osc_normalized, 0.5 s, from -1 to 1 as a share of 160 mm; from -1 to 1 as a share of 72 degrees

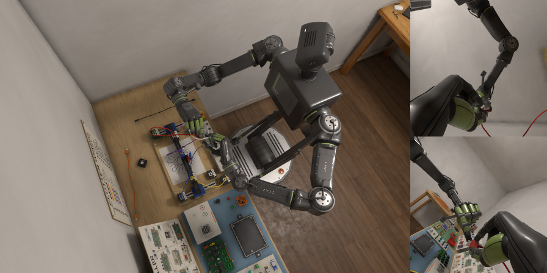R 536 33 357, 9 74 -67, -23 67 71, 5, tips 15 32 125, 16 59 126, 6 45 65, -10 42 58, -21 41 52. L 514 66 349, 60 -77 -20, 67 63 -39, 7, tips 15 -32 124, 16 -63 125, 6 -44 73, -10 -40 65, -21 -39 59. Base. Camera 728 442 1424, -18 -34 -92, -91 41 3

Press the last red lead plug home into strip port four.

[0.000, -0.002, 0.000, 0.000, 0.000, 0.000, 1.00, 0.000, 0.000, 0.000, 0.000, 0.000, 0.000, 0.000, 0.000, 0.000, 0.000, 0.000, 0.000, 0.000, 0.000, 0.000, 0.083, -0.092, -0.021, 0.004, -0.006, 0.022, 0.82, 0.001, 0.023, 0.007, 0.001, -0.010, 0.007, 0.000, 0.000, 0.007, 0.000, 0.000, 0.000, -0.002, 0.001, 0.006, 0.000, 0.000, 0.000]
